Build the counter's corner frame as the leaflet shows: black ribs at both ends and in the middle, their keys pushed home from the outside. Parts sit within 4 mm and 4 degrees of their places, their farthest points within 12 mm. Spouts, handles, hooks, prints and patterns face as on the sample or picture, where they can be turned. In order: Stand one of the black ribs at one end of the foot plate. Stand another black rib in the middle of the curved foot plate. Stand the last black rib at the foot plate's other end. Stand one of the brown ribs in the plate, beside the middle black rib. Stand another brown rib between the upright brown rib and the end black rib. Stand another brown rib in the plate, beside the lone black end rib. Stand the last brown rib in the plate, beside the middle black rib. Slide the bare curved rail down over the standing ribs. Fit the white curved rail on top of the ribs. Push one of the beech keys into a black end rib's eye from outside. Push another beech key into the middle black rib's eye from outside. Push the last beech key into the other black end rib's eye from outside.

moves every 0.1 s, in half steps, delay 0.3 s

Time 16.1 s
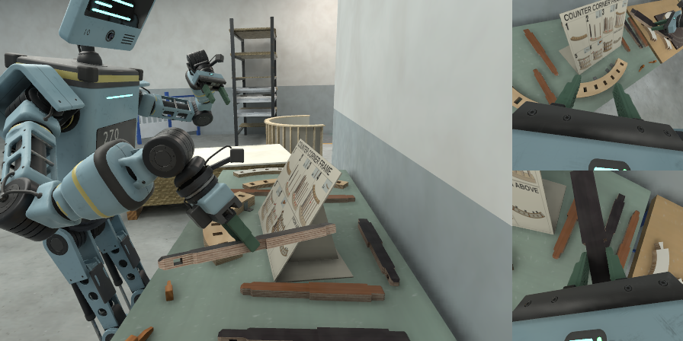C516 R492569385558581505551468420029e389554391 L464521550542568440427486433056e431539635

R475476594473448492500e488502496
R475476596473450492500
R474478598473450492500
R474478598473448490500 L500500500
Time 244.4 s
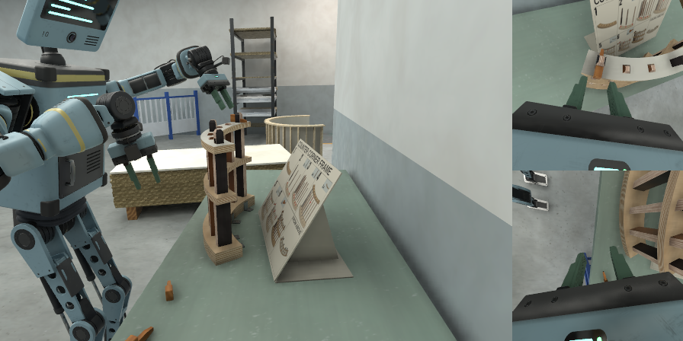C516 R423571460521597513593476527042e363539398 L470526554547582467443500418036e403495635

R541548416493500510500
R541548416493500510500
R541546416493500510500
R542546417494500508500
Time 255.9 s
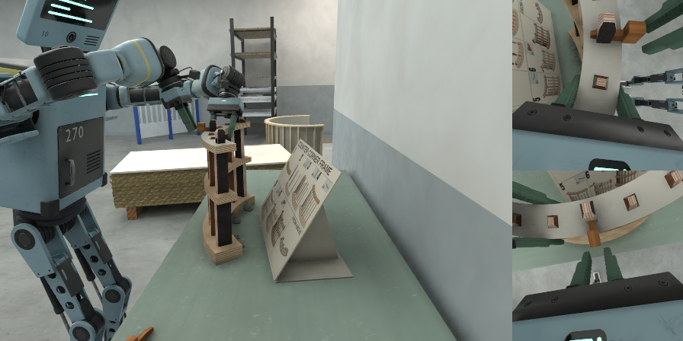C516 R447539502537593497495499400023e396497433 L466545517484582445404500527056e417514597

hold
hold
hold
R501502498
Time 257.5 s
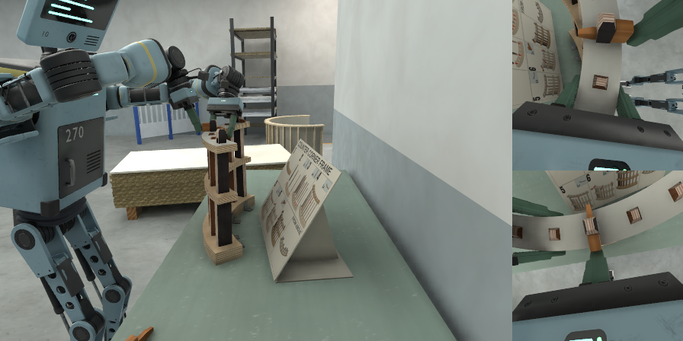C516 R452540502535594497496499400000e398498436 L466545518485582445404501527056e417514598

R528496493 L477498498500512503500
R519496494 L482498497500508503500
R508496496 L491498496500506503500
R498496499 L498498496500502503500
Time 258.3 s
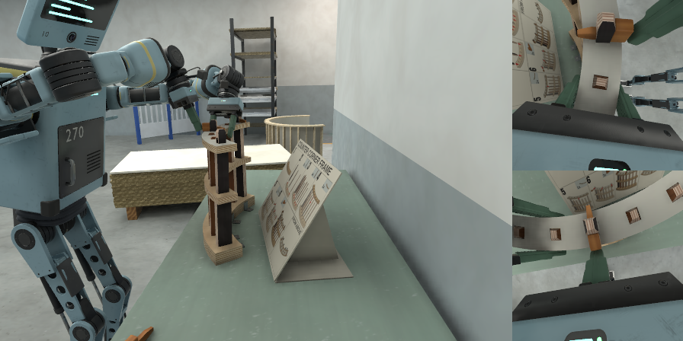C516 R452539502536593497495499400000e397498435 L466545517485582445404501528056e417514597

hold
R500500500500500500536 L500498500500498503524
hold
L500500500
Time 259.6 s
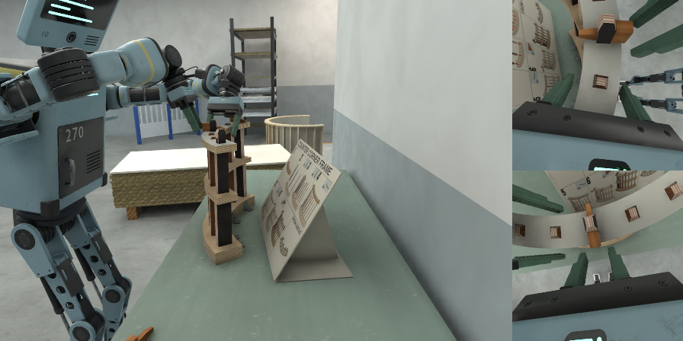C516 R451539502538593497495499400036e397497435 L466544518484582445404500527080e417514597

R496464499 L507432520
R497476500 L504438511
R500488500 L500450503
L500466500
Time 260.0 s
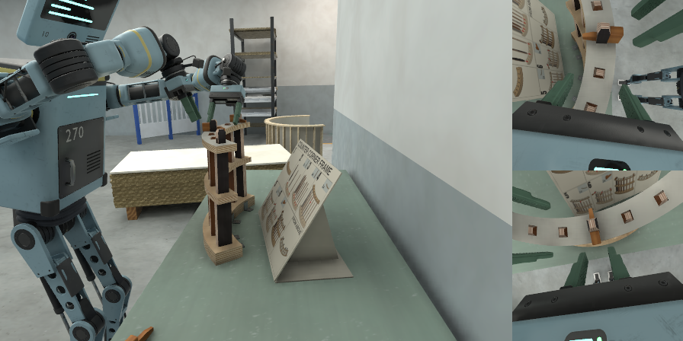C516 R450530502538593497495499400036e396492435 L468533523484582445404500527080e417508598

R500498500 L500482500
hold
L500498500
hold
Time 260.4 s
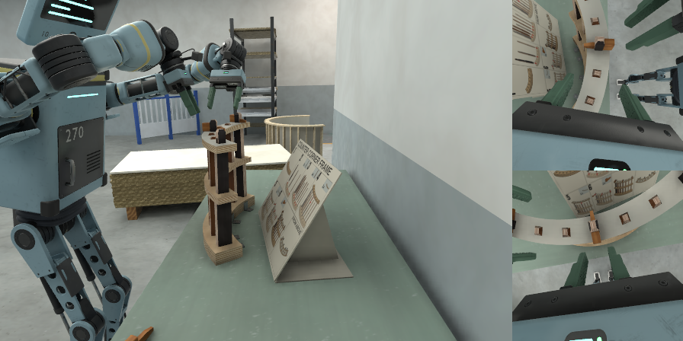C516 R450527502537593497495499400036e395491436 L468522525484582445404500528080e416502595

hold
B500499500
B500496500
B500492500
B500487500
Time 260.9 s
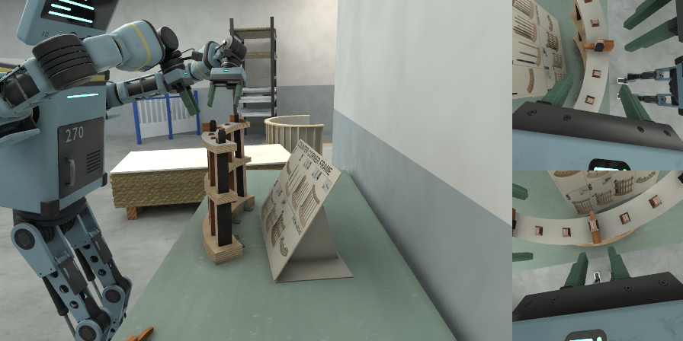C516 R450527502538593497495499400036e395491436 L468521525484582445404500527080e416501594

B500483500
B500480500
B500476500
B500473500
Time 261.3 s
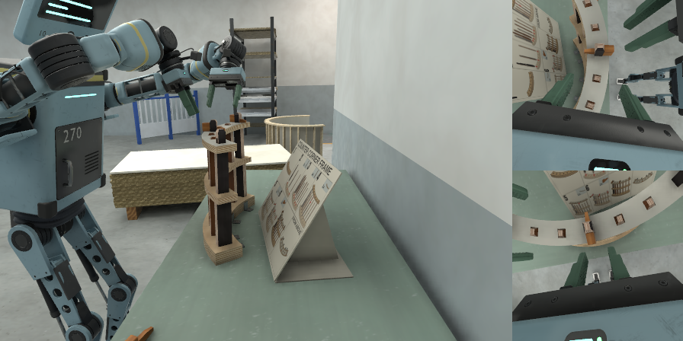C516 R450527497538593497495499400036e395491431 L468521520484582445404500527080e415501589

B500470500
B500468500
B500466500
B500464500
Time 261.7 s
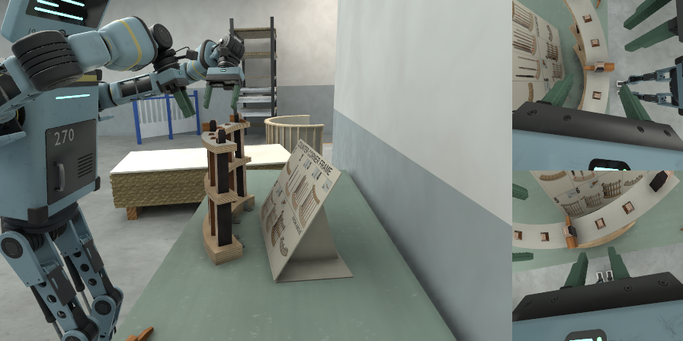C516 R449527485538593497495499400036e394491419 L467521508484582445404500527080e414501577

B500463500
B500463500
B500463500
B500464500
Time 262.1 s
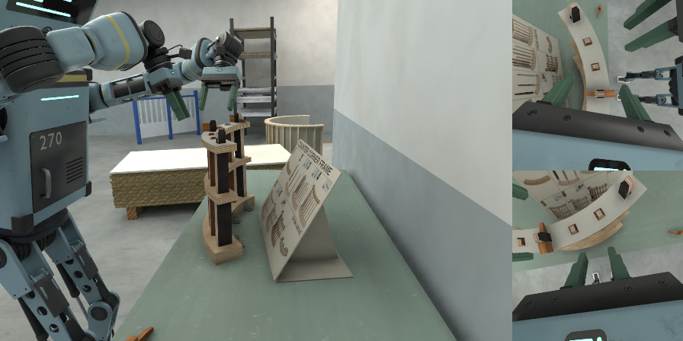C516 R447527469538593497495499400036e393491403 L466521492484582445404500527080e413501562

B500465500
B500465500
B500467500
B500470500
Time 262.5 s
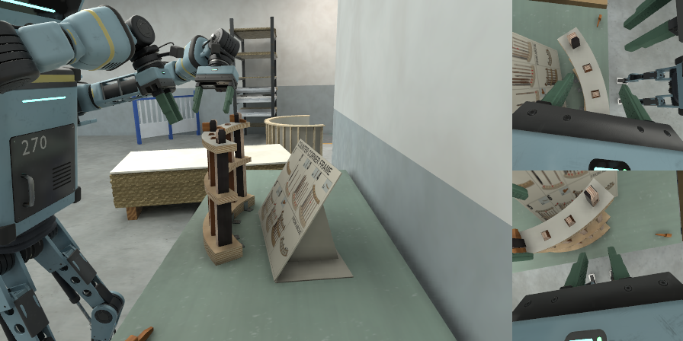C516 R446527453538593497495499400036e392491387 L464521476484582445404500527080e412501546

B500473500
B500476500
B500479500
B500483500
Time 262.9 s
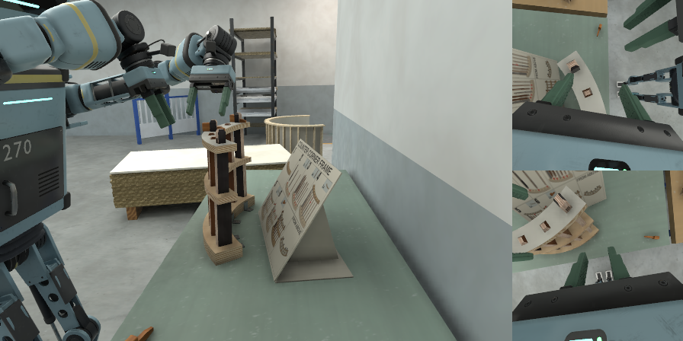C516 R445527439538593497495499400036e390491373 L463521462484582445404500528080e411501532

B500487500
B500491500
hold
hold
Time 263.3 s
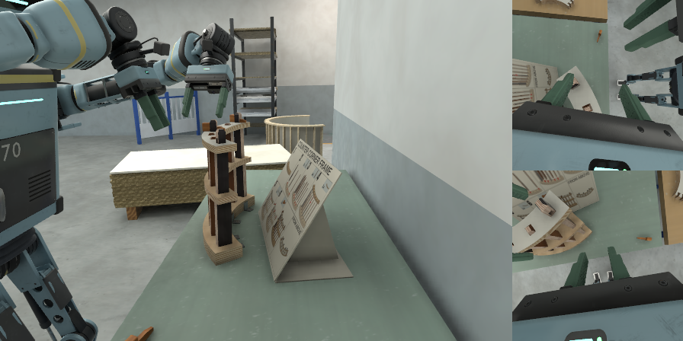C516 R444527431538593497495499400036e390491366 L463521454484582445404500527080e410501524

hold
hold
hold
hold
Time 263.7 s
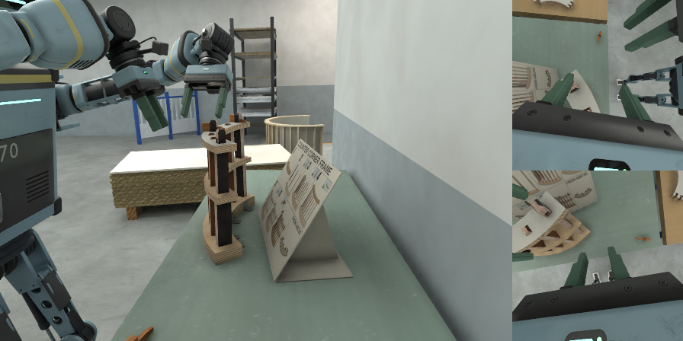C516 R444527431538593497495499400036e390491365 L463521454484582445404500527080e410501523

R499508492500496500506
R499520482502490501500
R496538465502482501500
R494554451503474502500
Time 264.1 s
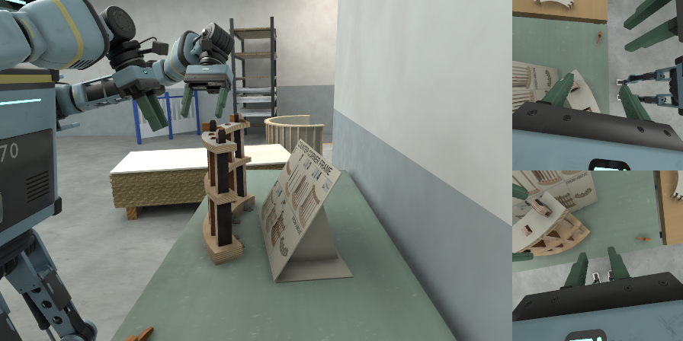C516 R444527430538593497496499400040e390491364 L463521454484582445404500527080e410501523

R494566438503468502500
R493572432504466501500
R492574431506464499500
R490574430504464498500
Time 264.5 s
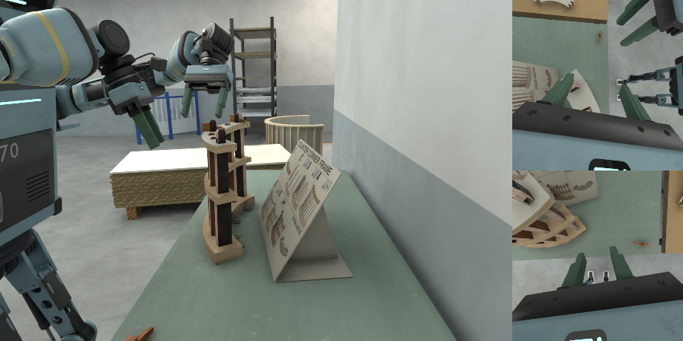C516 R443539420536593506514501401042e385500351 L463521454484582445404500527080e410501523

R491574428504464498500
R493574430504464498500
R492574431505464496500
R492574431505464496500e443532460
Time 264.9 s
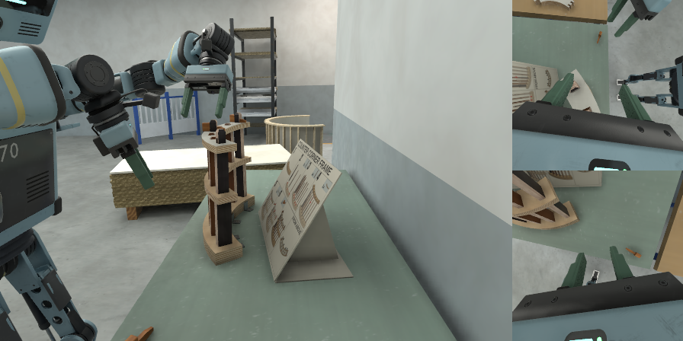C516 R441555405533592519541504409042e374512336 L463521454484582445404500527080e410501523

R492574431506464495500
R492574431506464492500
R491576428506466492500
R491572428507466490500
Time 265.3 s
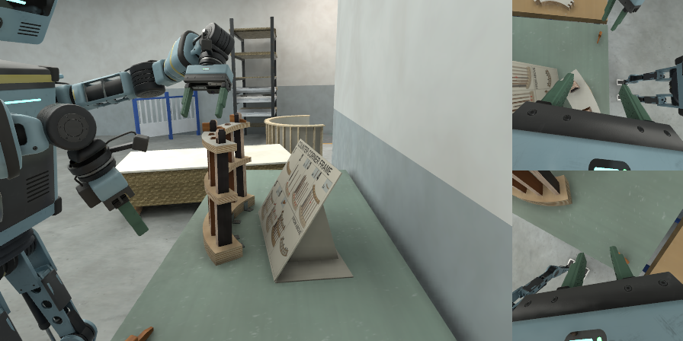C516 R440571389529590532564506423042e361520326 L463521454484582445404500527080e410501523

R492572431506464489500
R492572431506466489500
R492566437506468489500
R494556445506472489500
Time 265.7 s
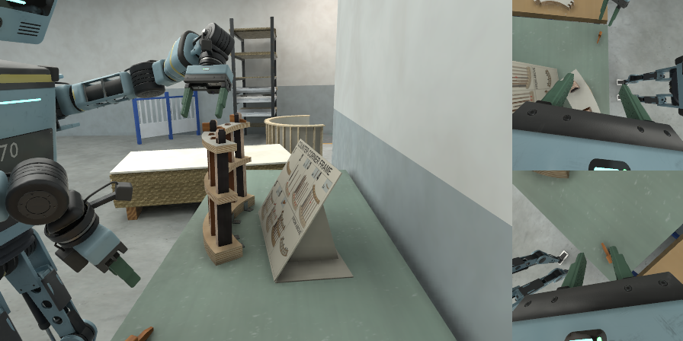C516 R438588374525586544582505443042e353528323 L463521454484582445404500527080e410501523

R494542461504480491500
R497526478504488495500
R497512490501494498500
R500504497
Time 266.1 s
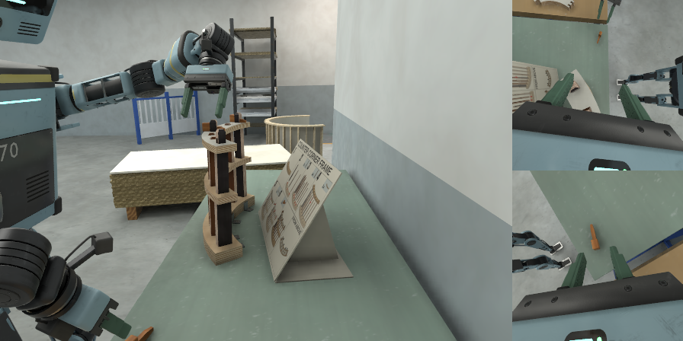C516 R436600362522582552592501460042e351533323 L463521454484582445404500527080e410501523

hold
hold
R498508506
R499516512
R500530520500502500500
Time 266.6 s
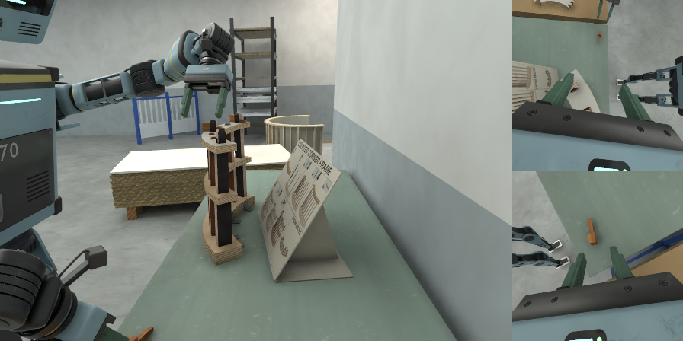C516 R436602360521582553593500463042e351534323 L463521454484582445404500527080e410501523

R501540526500504500500
R500542527
R502536524e514510508
R507530520
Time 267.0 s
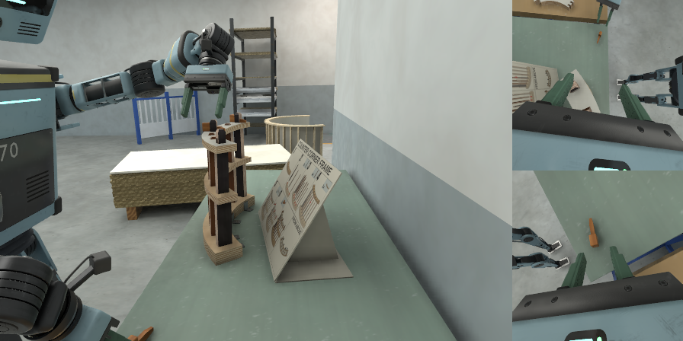C516 R436608364522582553592500461042e352537324 L463521454484582445404500527080e410501523

R508526516
R506518512
R502512507500500500460
R500506503500500500460
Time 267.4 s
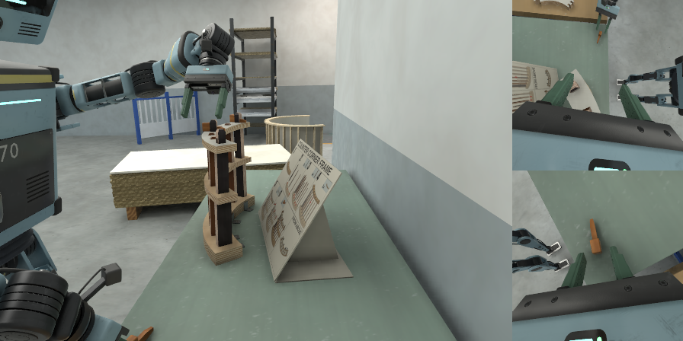C516 R437615369522582553592500461042e355539326 L463521454484582445404500527080e410501523

R499502502500500500463
hold
R500500500
hold
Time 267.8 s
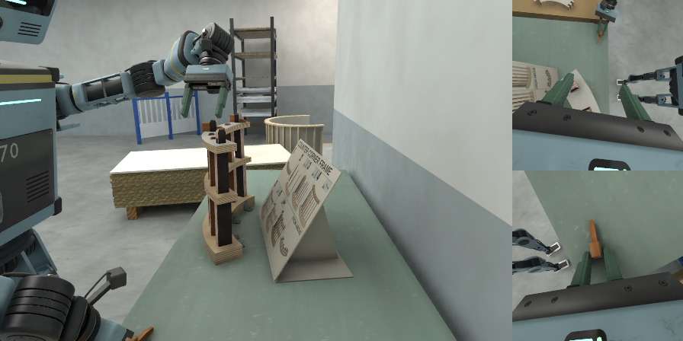C516 R437616370522582553592500461016e356540327 L463521454484582445404500527080e410501523

hold
R500494500 L502506507500494500500
R500484497 L504512515503484500500
R498468499498502499500 L508522529503470500500
R499452502498504499500 L510530540501460498500
R501442516499506502500 L510538550500452500500
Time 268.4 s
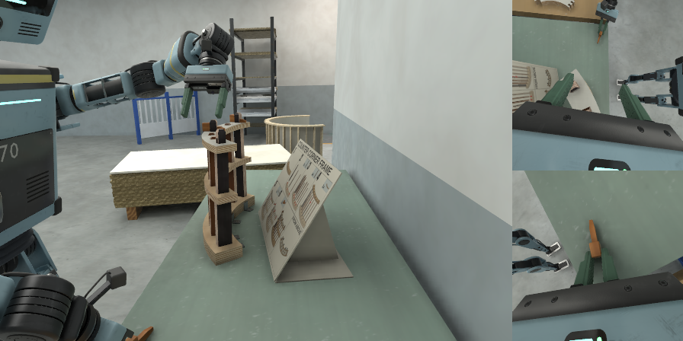C516 R437616370522582553592500461015e356540326 L463522454486582445403500524080e410502527

R505434534499510502500 L513542552500448500500
R507430550499514502500 L513544542498456499500
R510426563499518502500 L511542526497466500500
R513426570499518502500 L511540506497478500500
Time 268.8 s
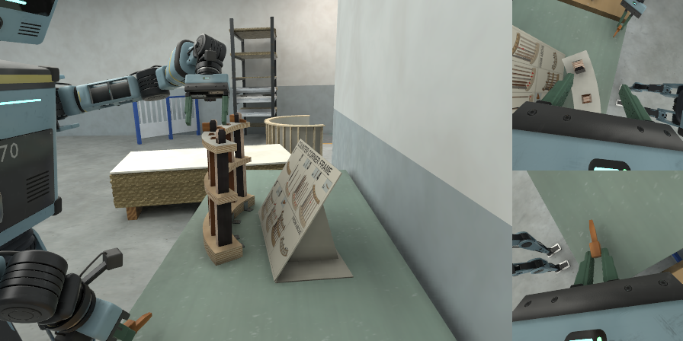C516 R437605372524582551591500458015e354534324 L465529464505583444400500492080e408507546

R513426570500518500500 L510540490500488500500
R513426570500520500500e529468512 L509536482
R514424571500522500500 L507530480
R514424571500520500500 L504522485
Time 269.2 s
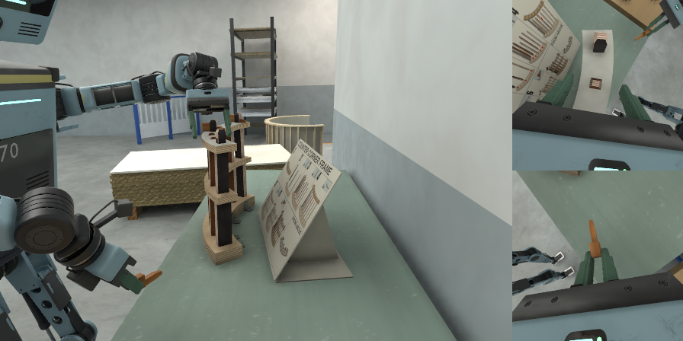C516 R440588386530583547584500446015e357528325 L468539468517582445405500470080e406510552

R512426571502520501500 L502516491
R512424571502520501500
R512424571500520500500
R513426570500520500500 L500500500
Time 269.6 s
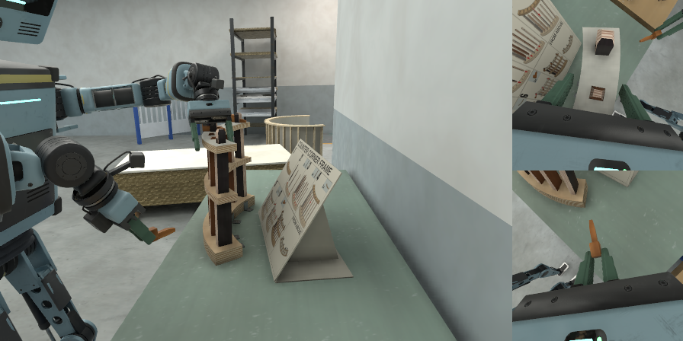C516 R442572402537583541575500434015e365522329 L469545464518582446405500468080e407513549

R513426570501520498500e551456546
R513426570501520498500e549452552
R512426571501520498500e547454558
R513426570501518498500e544454561
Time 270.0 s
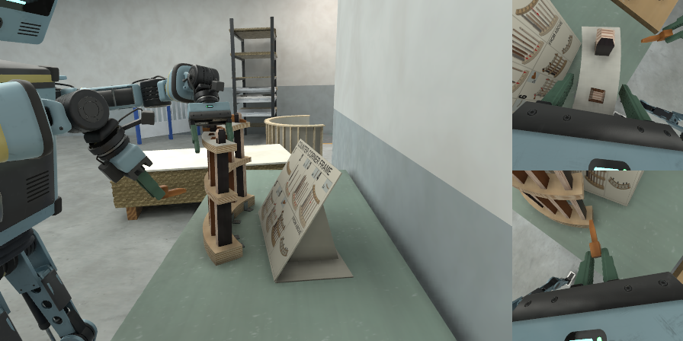C516 R445557415542583536566500425015e373516335 L469545464518582446405500468080e407513549

R514436565501518498500e540458563
R518452556501516498500e532468557
R524464545502510497500e526476549 L500496500498500499500
R526490532501506498500
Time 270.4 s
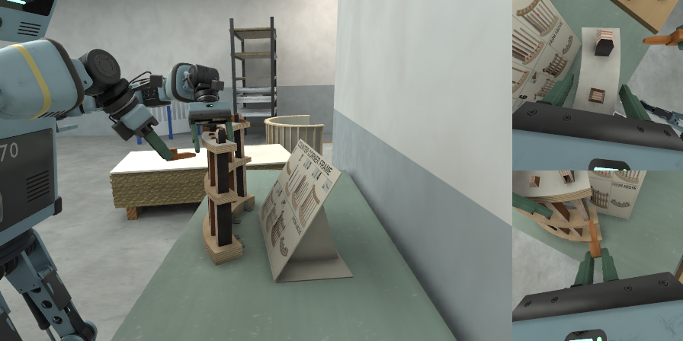C516 R448539433548583529552500415015e386504351 L469545464518582446405500468080e407513549

R526506522
R520506513
R512506504 L501498498500500500460
R506504502 L500500500500500500460
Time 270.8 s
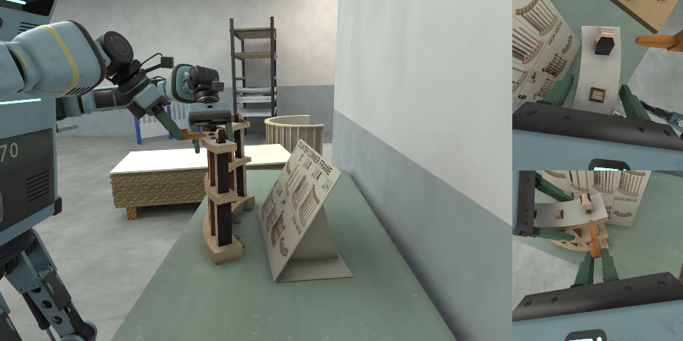C516 R453534442551582526546500411015e391501360 L469545464518582445405500468080e407513549

R502502501 L500500500500500500460
L500500500500500500460
L500500500500500500490
L500500500500500500490
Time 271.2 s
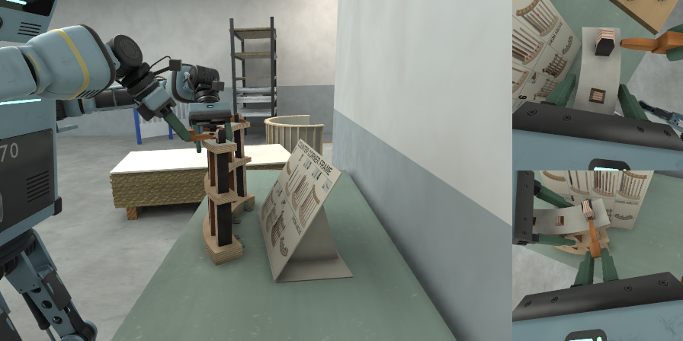C516 R455535443551582526546500411015e391502361 L469545464518582445405500468066e407513549

L500500500500500500490
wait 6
L499500502
hold
hold
R500502500
R500504503502500501500
R502508504
R502510504
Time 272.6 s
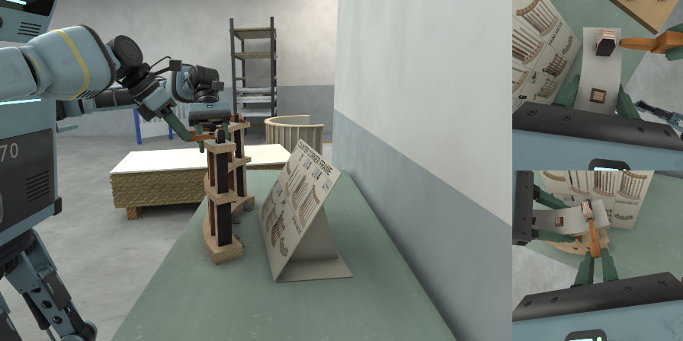C516 R455535443551582526546500411015e391502361 L469545464518582445405500468056e407513549

R505510504
R506508505
R511506506 L497500500
R512502507 L496500499500502500500
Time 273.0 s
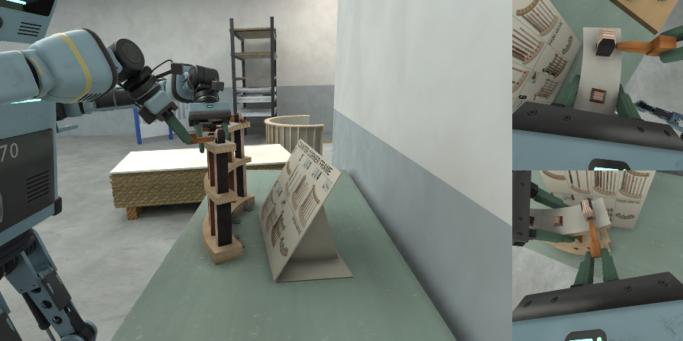C516 R456537444551582527546501411015e392503362 L469545464518582445405500468056e407513549

R514500508
R515500506501500498500 L497500498
R516500505
R514500505 L494500495500504500500
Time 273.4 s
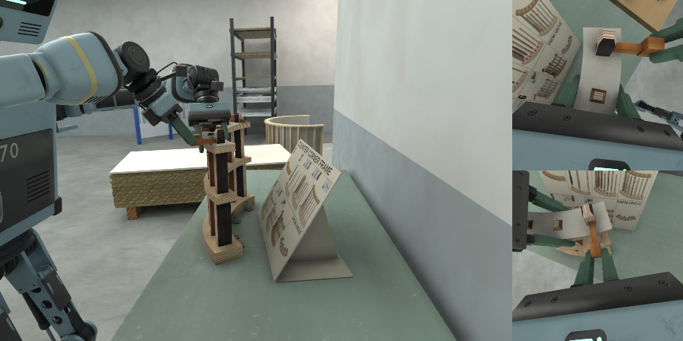C516 R458538445550582527546501411015e393503364 L469545464518582445405500468056e407513550

R512500504
hold
R510500503
hold
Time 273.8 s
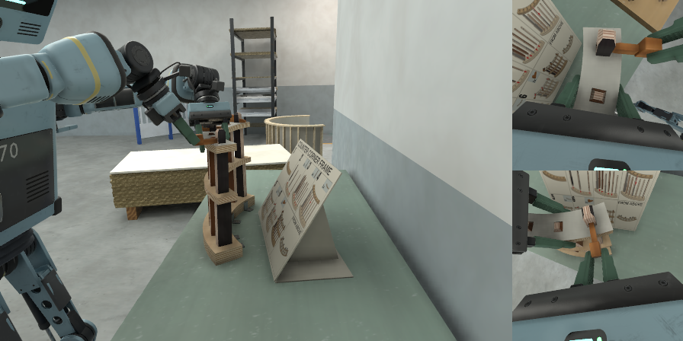C516 R459538446550582527546501411015e393503365 L469545465518582446405500468056e407513550

R510500503
R516500505 L490500493500506500500
R520500507 L489500492
R524500511 L489500492500508500500
R527500510
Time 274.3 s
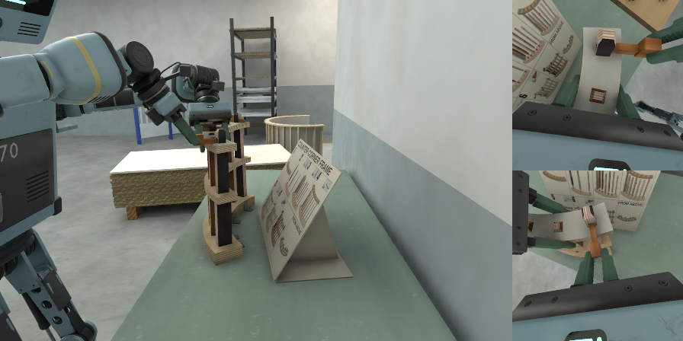C516 R460538446550582527547501412015e394504365 L469545465518582446405500468056e407513550

R526500509502502494500
R523500510
R518500506
R515500504
